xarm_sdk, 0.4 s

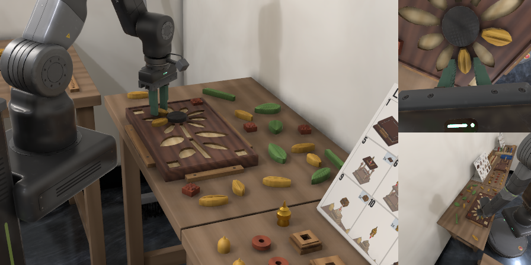R 391 -98 42, 0 0 -100, -100 7 0, 31. Camera -822 -928 679, 78 45 -44, 50 -86 0
arm.set_servo_cartesian([391.2, -98.0, 42.2, 180.0, -0.1, -93.8])
arm.set_gripper_position(239)

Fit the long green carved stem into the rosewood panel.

arm.set_servo_cartesian([404.9, -100.4, 73.3, 180.1, -0.1, -93.8])
